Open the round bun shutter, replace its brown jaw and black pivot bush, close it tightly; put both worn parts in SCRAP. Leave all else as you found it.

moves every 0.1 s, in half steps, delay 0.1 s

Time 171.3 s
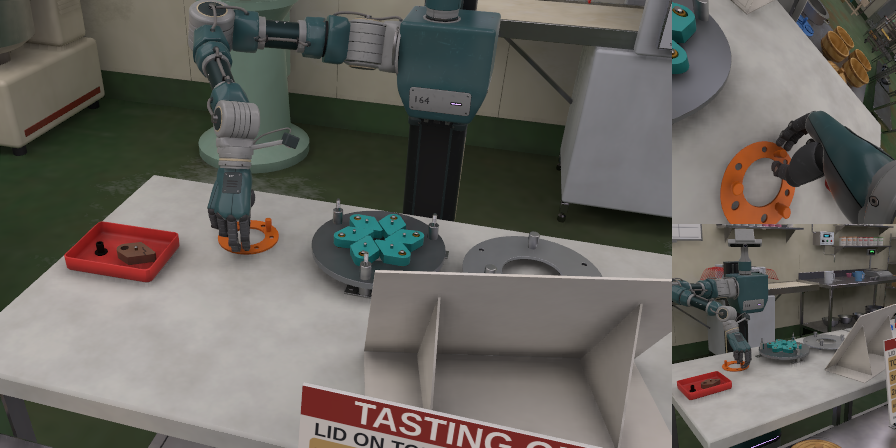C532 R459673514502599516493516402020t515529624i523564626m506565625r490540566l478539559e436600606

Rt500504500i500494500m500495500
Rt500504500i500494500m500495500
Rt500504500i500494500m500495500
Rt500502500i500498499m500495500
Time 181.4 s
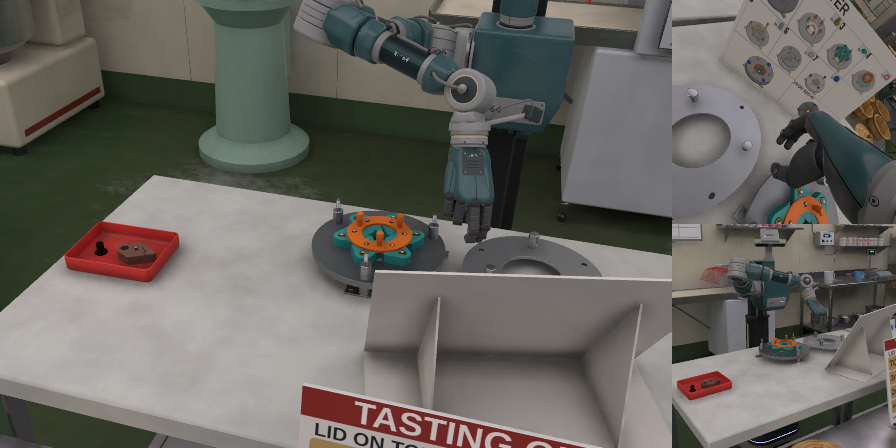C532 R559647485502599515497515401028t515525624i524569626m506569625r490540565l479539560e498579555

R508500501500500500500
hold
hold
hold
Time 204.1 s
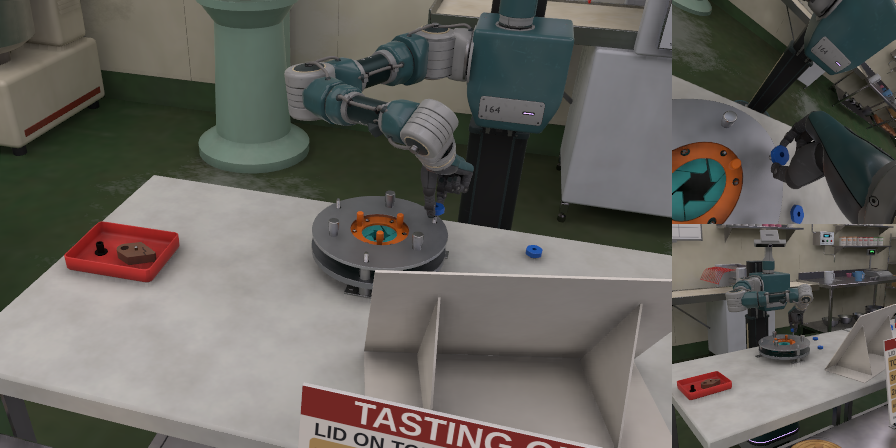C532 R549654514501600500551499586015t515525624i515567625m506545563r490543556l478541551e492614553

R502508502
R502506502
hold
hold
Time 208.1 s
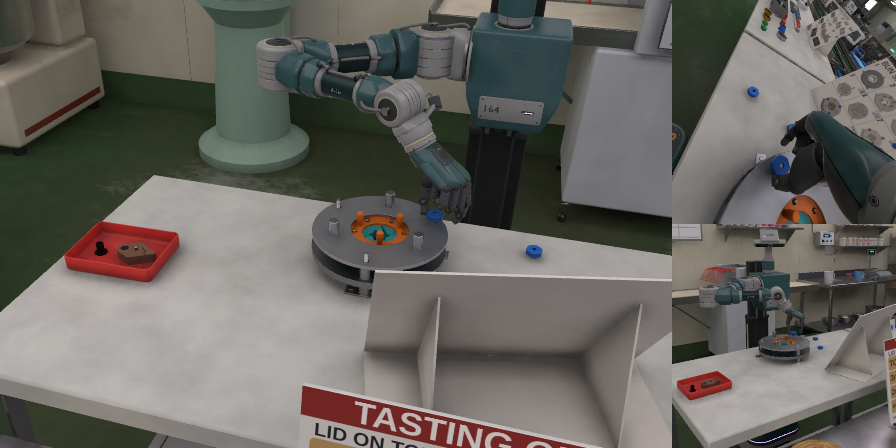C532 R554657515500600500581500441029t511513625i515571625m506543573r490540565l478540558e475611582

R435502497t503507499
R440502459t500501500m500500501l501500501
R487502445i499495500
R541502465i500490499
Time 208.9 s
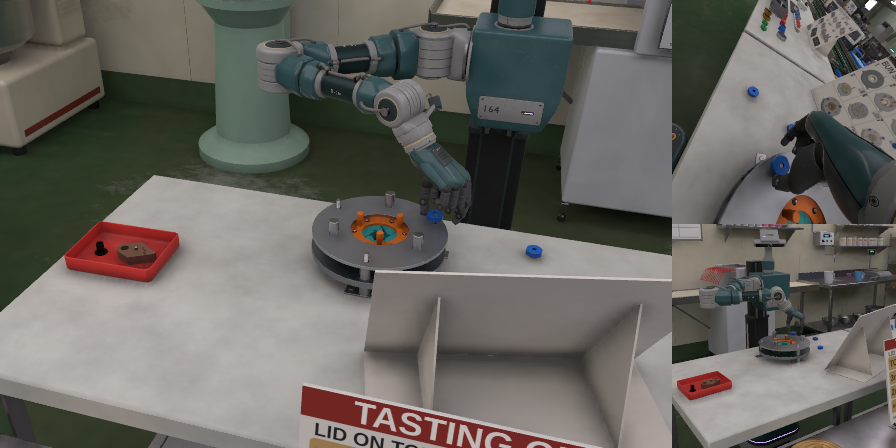C532 R554657515500600500581501441029t510513625i515571625m506543574r490540566l479540559e475612582

R434500495t504506500e488498547
R440502457t501501500
R487502445t499499500
R539502465i500490499
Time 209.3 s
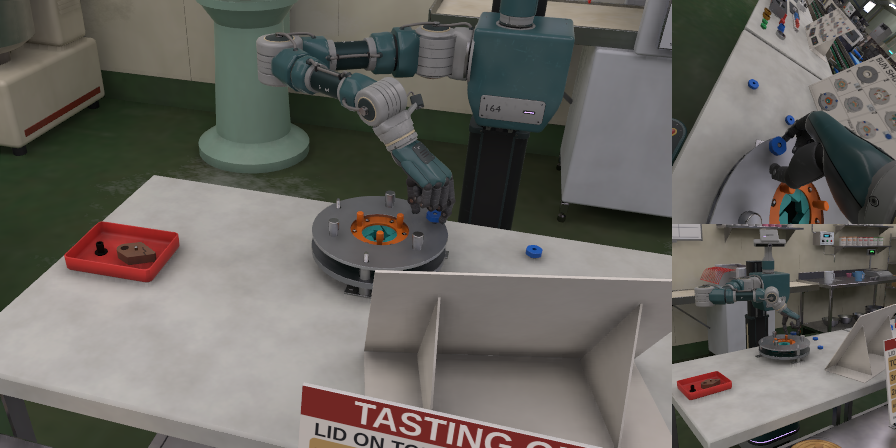C532 R545657514500600500581500441023t516523625i515579626m506543574r490540566l479540559e474611589

R572498508i500497500
R567496546i499500500
R518498558i500501500
R469498542t511514500
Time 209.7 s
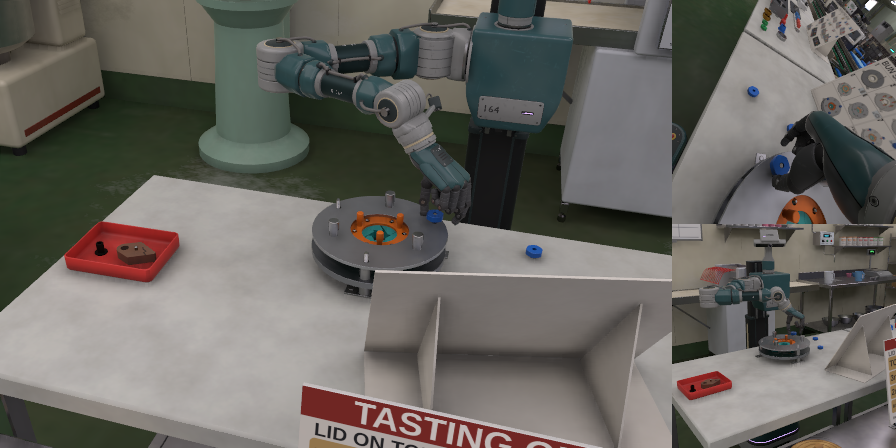C532 R554657515500600500581501441029t510513625i515571626m506543574r490540566l479540559e475611582

R434500495t503507499
R440502457t501501500
R487502445t499499500e508498466
R541502465i499490499e513490447
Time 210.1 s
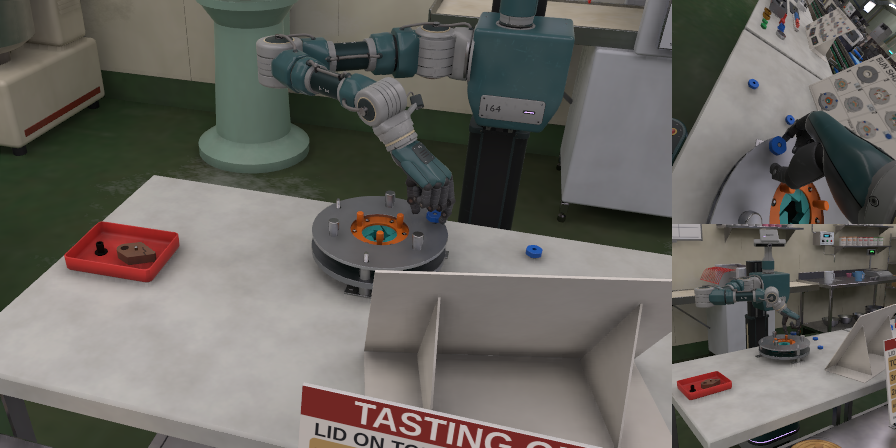C532 R544657513500600500581500441021t516524624i515576626m506543574r490540566l479540559e474612589

R572498508t499499500i500497500
R567498546i500499500
R518498558t506506500
R469498542t511514500
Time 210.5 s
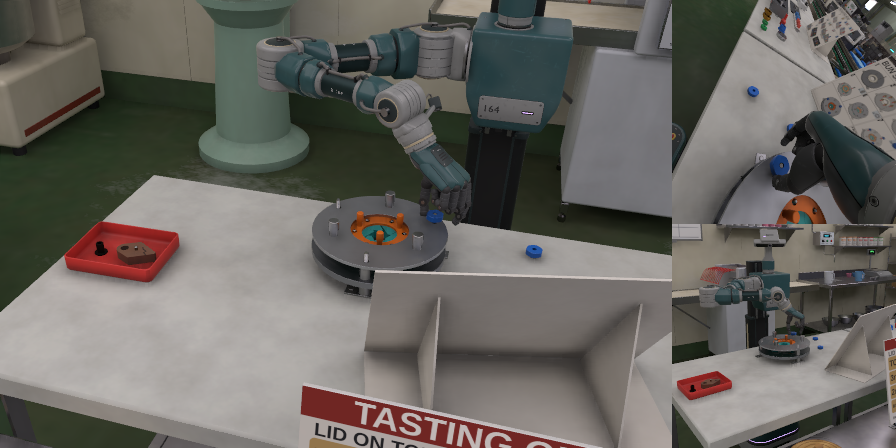C532 R553658513499600500581501441031t506511624i515571626m506543574r490540566l479540559e475610582

R434500495t504507500
R440502459t500501500
R487502445
R541502465i500490499
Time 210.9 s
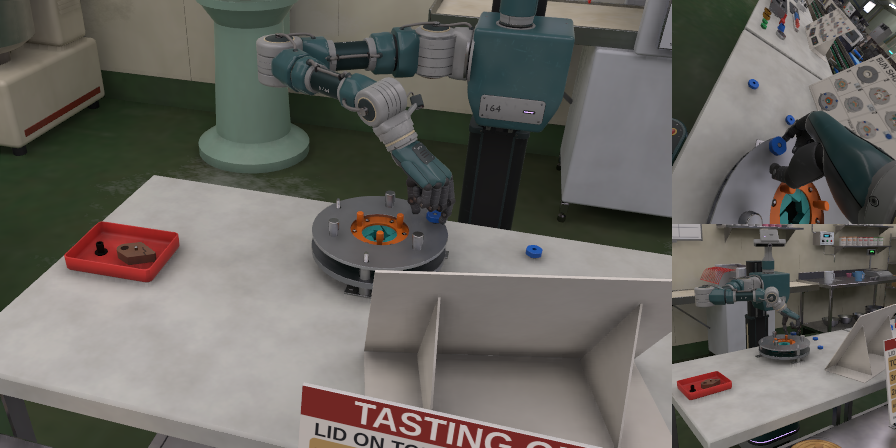C532 R544657513500600500581500441021t516523625i515576626m506543574r490540566l479540559e474612589

R572498508i500497500e509492460
R570498543i499500500e504488487
R548498545i500501500e500496500
R528498524t511514500
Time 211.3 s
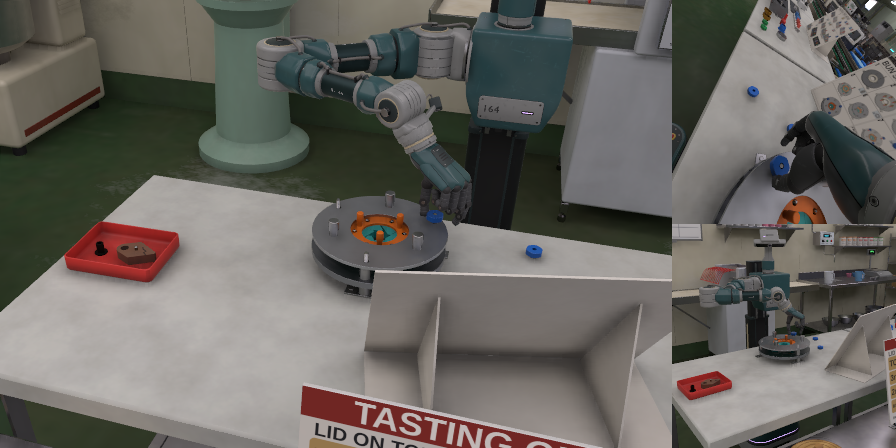C532 R555658515499600500581501441030t510512625i515571626m506543574r490540566l479540559e475610582

Rt505511499
Rt501502500
Rt499499500
Rt498497500
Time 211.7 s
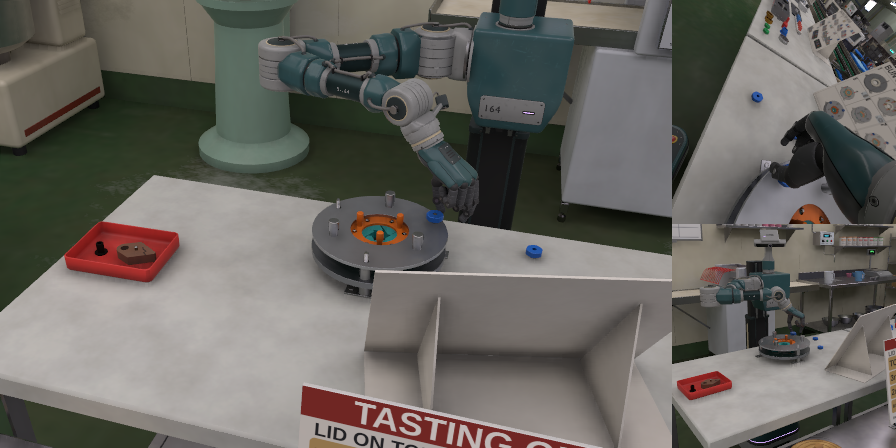C532 R557658515500600500581500441018t517524624i515571626m506543574r490540566l479540559e476611582

hold
R502500502
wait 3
R472500513
R441500520
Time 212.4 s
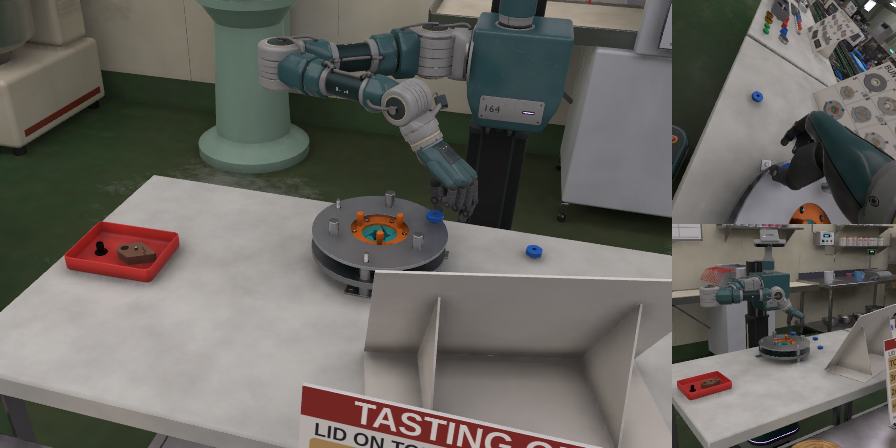C532 R557658516500600500581500441020t515522624i515571626m506543574r490540566l479540559e476611582

R426500496
R443500461
R489500445i499493499
R540502463i499488499e515492443
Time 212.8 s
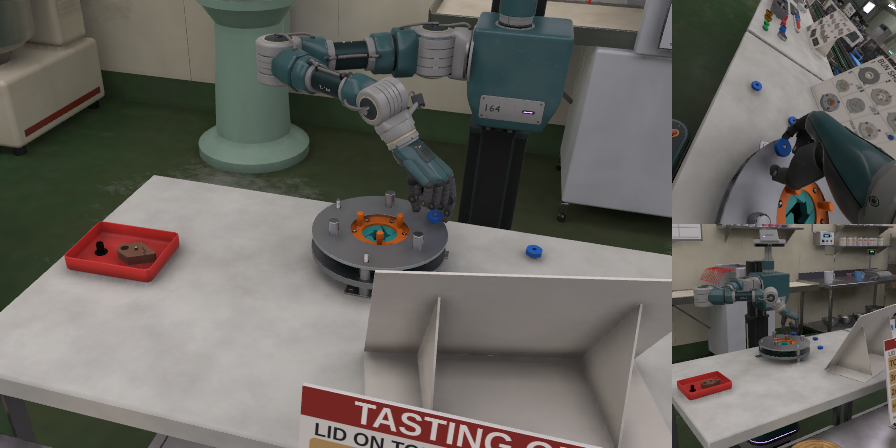C532 R546658516500600500581500441025t515522624i516582626m506543574r490540566l479540559e473612590

R572498506i500496499
R566496544i500499500
R518498558t505506500i500501500
R468498540t509513500
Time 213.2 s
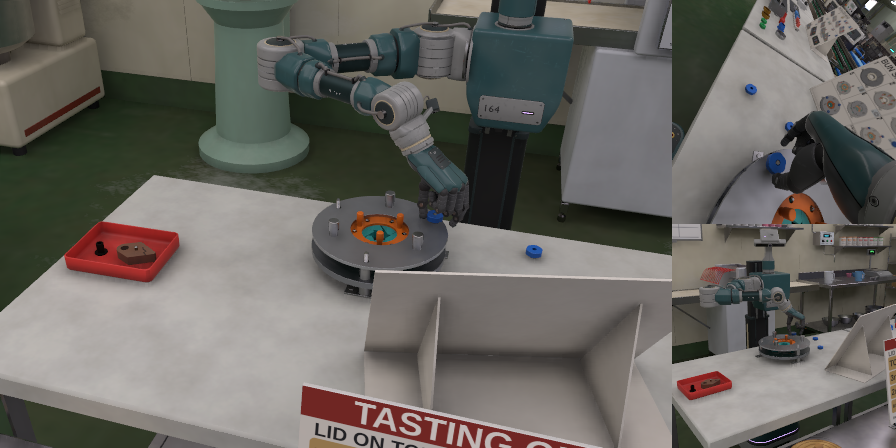C532 R552658511499600500581501441028t508514624i515570625m506543574r490540566l479540559e475610583

R434500495
R440502457t500501500
R487502445t499499500
R541502465i500489499
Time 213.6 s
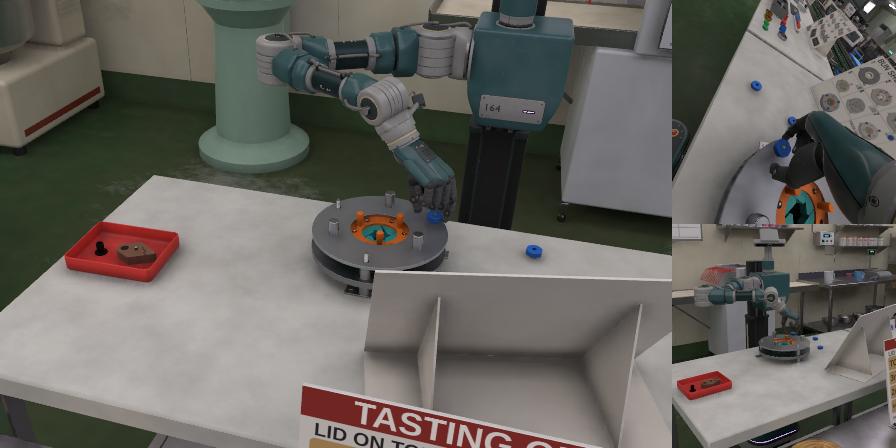C532 R545658514500600500581500441023t516524624i515580626m506543574r490540566l479540559e474611589

R572498508i500497500e511492458
R567496546e503490491
R518498558i500501500e490496536
R468498540t510513500e484504562
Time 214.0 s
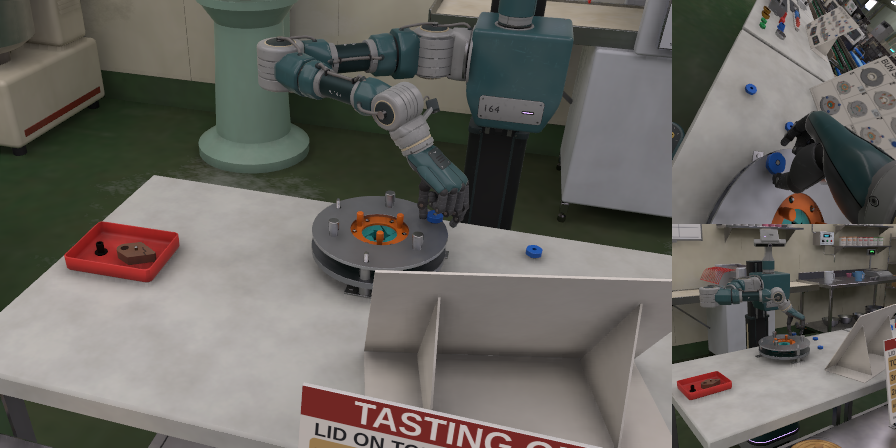C532 R553658513499600500581501441030t507512624i515571625m506543574r490540566l479540559e475610583

R434500495e486504549
R440500459t501501500
R487502445t499499500i499494500
R539502465i499489499
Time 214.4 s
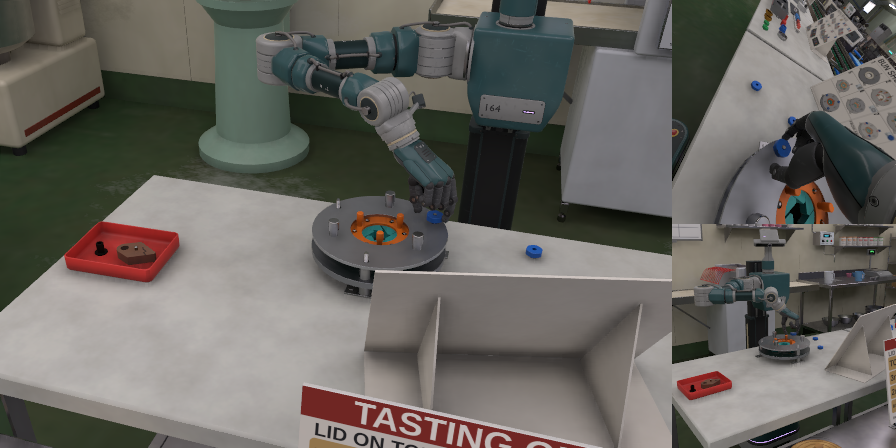C532 R546658516500600500581500441023t516524625i516580626m506543574r490540566l479540559e474611589

R572500508i500496500
R567498546i500499500
R518498556i500501500
R468498540t510513500
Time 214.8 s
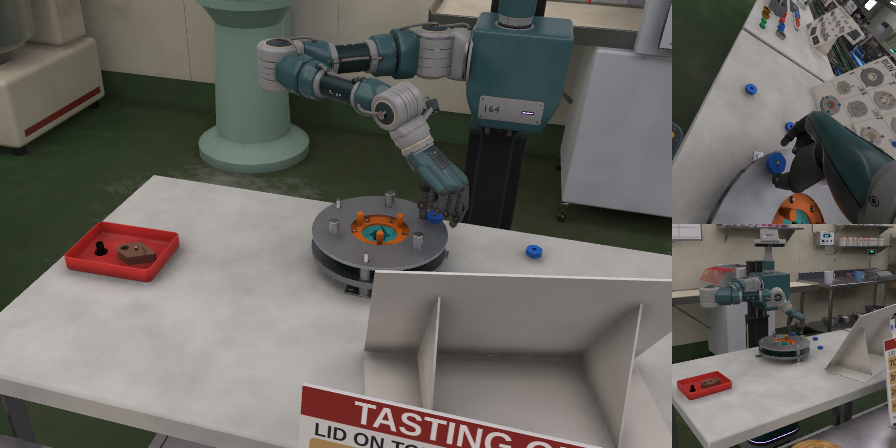C532 R553658513499600500581501441030t507511624i515571626m506543574r490540566l479540559e475611583

R434500495t503506500e486500549
R440502459t500501500e497498509
R487502445e509496468
R541502465i500489499
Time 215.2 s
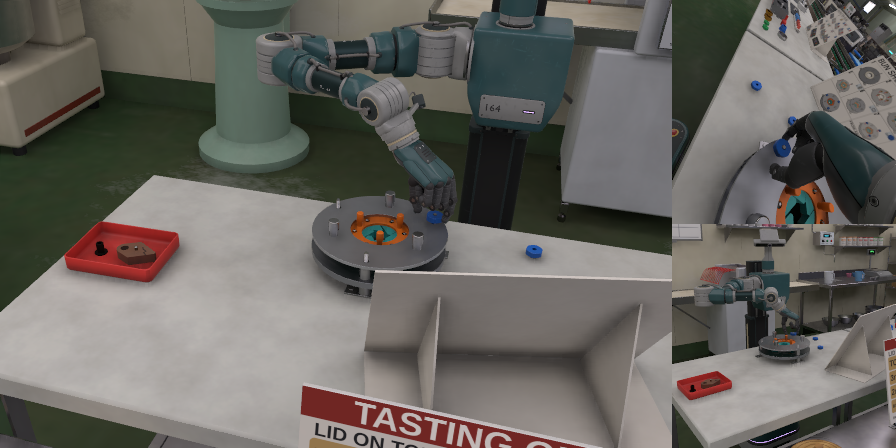C532 R545658514500600500581500441023t516523625i515580626m506543574r490540566l479540559e474611589

R572498508i500497500
R567496546
R518498558
R468498540t510513500
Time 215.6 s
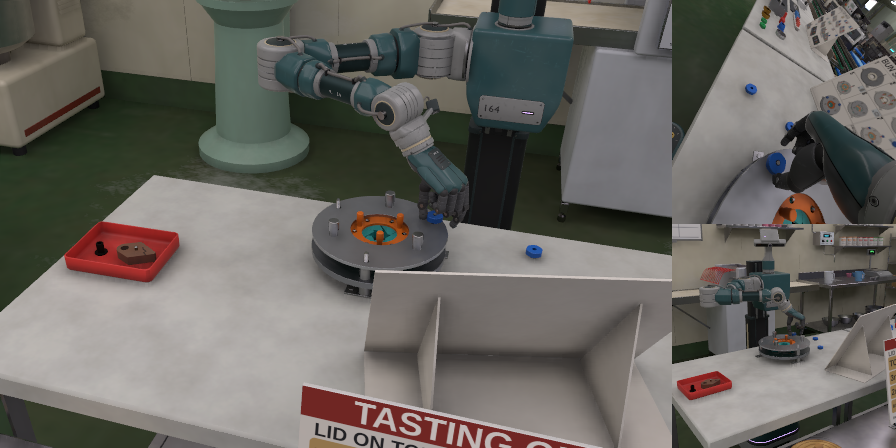C532 R553658513499600500581501441031t507511625i515571626m506543574r490540566l479540559e475610582

R434500495
R438500458t501501500
R487502445t499499500e507498468
R541502465i500490499e515494445
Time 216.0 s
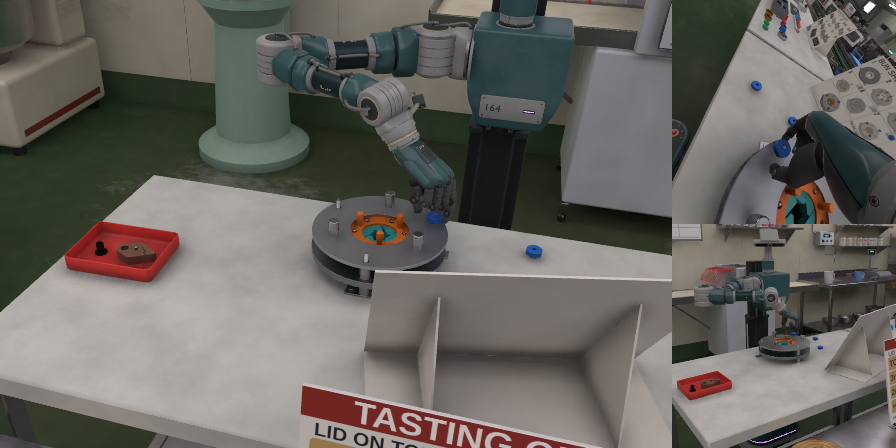C532 R545658514500600500581500441023t516524625i515580626m506543574r490540566l479540559e474611589

R572498508e511494460
R565498546i500499500e505494491
R518498558i500501500
R468498540t510513500
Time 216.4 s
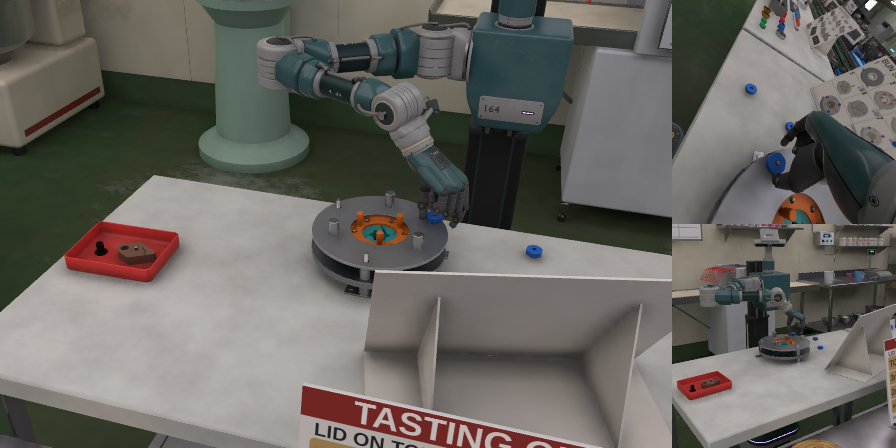C532 R553658513499600500581501441030t507511625i515570626m506543574r490540566l479540559e475610583

R434500495t503506499
R440502459t501501500
R487502447t499499500i499494499
R539502465i500489499
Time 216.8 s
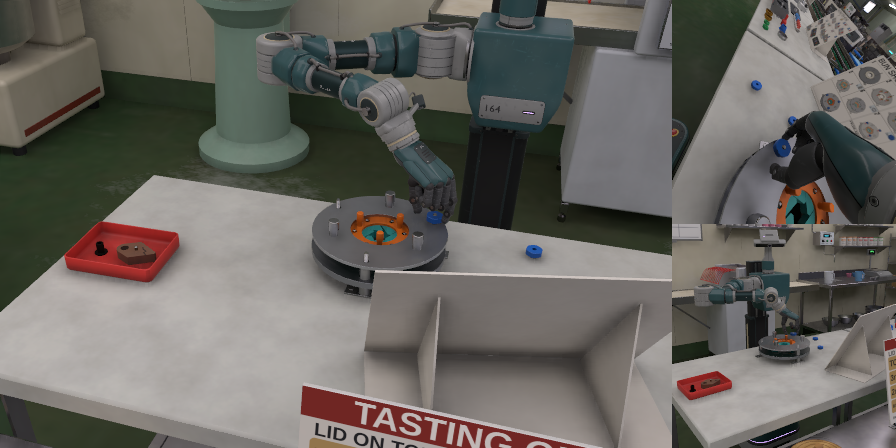C532 R545658514500600500581500441023t516523624i515580626m506543574r490540566l479540559e474611589

R572498508i500497500
R572496543e506490485
R548498545i500501500
R528498522t510514500
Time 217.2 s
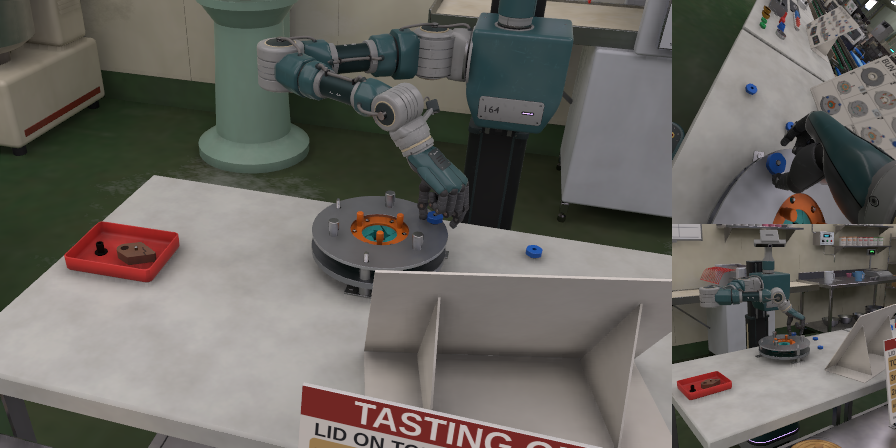C532 R553658513499600500581501441031t507511624i515571626m506543574r490540566l479540559e475610582

Rt505510499
Rt501502500
Rt499499500
Rt498498500
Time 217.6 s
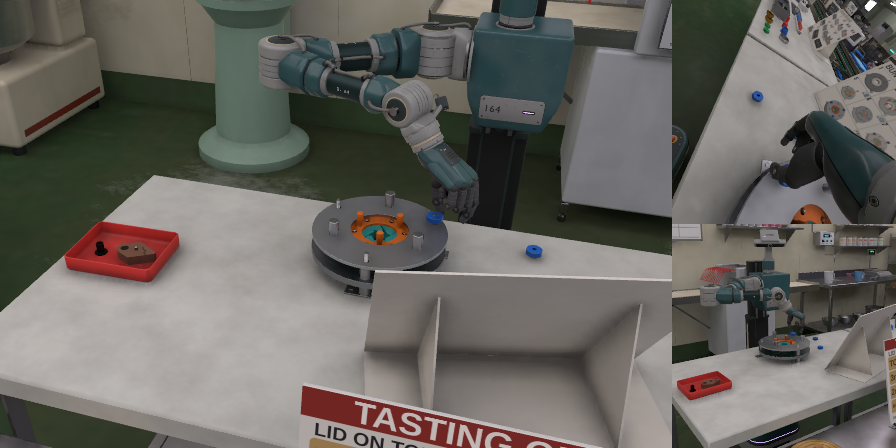C532 R557658515500600500581500441018t517524624i515571625m506543574r490540566l479540559e476610582

R485498509
R455498520
R435500509
R431500477
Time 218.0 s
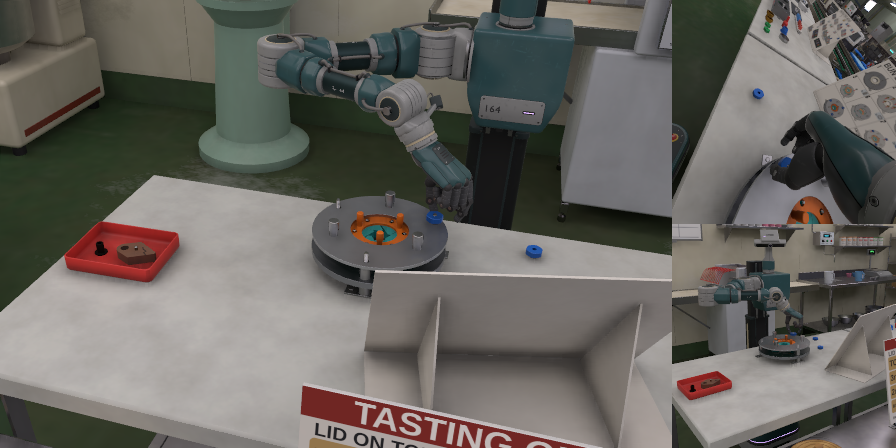C532 R553658517500600500581500441020t515523624i515571625m506543574r490540566l479540559e474610587

R465500451
R514502449i499489499
R560502484i499491499e514494449
R576498528i500498500e509486472
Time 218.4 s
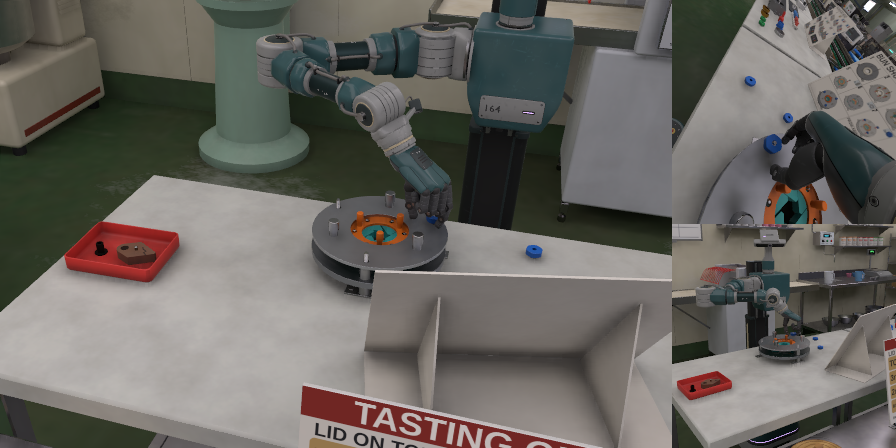C532 R545658511500600500581500441020t515522624i515573625m506543574r490540566l479540559e474611586

R543496552e498492511
R491498556t510509500i500501500
R451498522t512512500
R431500475t503504500
